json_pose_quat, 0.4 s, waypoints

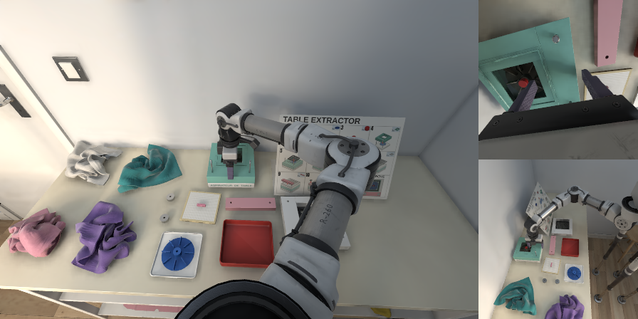R 791 54 85, 0 1 -100, -100 -3 0, 88. Base. Head 2 46. Camera 251 3 679, 70 3 -72, 4 -100 0
{"arm": {"position": [0.791, 0.054, 0.085], "rotation": [0.003, -0.717, 0.697, 0.002], "gripper": 0.088}, "base": [0.000, 0.000, 0.000], "head": [0.037, 0.798]}

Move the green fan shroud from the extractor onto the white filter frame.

{"arm": {"position": [0.792, 0.054, 0.068]}, "head": [0.036, 0.797]}
